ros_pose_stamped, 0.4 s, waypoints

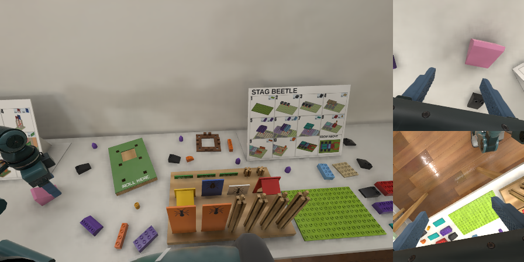R 271 -388 281, 1 1 -100, 0 100 1, 110. L 280 563 76, 1 0 -100, 48 88 0, 78. Base. Camera 110 22 583, 72 20 -66, 27 -96 0
right_pose: {position: {x: 0.2712, y: -0.3883, z: 0.2815}, orientation: {x: -0.001, y: 1.000, z: 0.003, w: 0.005}}
right_gripper: {position: 0.1100}
left_pose: {position: {x: 0.2802, y: 0.5633, z: 0.0765}, orientation: {x: 0.250, y: 0.968, z: 0.001, w: 0.004}}
left_gripper: {position: 0.0780}
base: {forward: 0.0000, left: 0.0000, turn_left: 0.000}

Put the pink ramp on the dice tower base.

right_pose: {position: {x: 0.2712, y: -0.3881, z: 0.2816}, orientation: {x: -0.001, y: 1.000, z: 0.003, w: 0.005}}
left_pose: {position: {x: 0.2617, y: 0.6206, z: 0.0734}, orientation: {x: 0.236, y: 0.972, z: 0.001, w: 0.004}}
